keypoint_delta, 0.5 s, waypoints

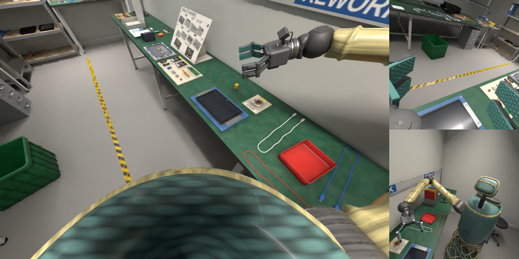R 176 254 496, -94 33 11, 10 -4 99, 112. Base. Camera 547, 0 81 58, 100 0 0

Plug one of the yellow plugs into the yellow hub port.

R500499499501501499501500499 B465504377
